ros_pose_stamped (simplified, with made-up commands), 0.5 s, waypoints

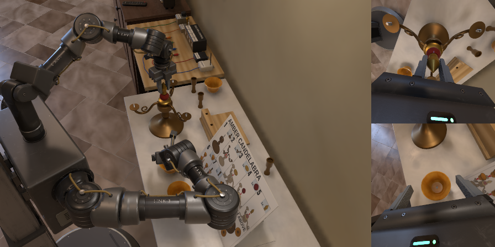R 465 -100 107, 32 56 -76, 86 -51 -1, 108. L 613 131 234, -1 0 -100, 100 -4 -1, 28. Base. Camera -23 -842 1215, 42 55 -72, 79 -62 -1
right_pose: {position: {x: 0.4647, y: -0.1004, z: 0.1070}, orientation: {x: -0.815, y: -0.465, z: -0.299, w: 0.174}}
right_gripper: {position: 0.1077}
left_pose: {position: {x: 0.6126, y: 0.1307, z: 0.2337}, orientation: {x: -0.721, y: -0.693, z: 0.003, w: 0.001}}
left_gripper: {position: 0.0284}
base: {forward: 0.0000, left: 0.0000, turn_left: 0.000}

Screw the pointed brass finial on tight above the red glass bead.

right_pose: {position: {x: 0.4654, y: -0.1003, z: 0.1067}, orientation: {x: -0.815, y: -0.465, z: -0.298, w: 0.174}}
left_pose: {position: {x: 0.6136, y: 0.1311, z: 0.2334}, orientation: {x: -0.974, y: -0.227, z: 0.000, w: -0.002}}
left_gripper: {position: 0.0004}
base: {forward: 0.0002, left: 0.0000, turn_left: 0.000}
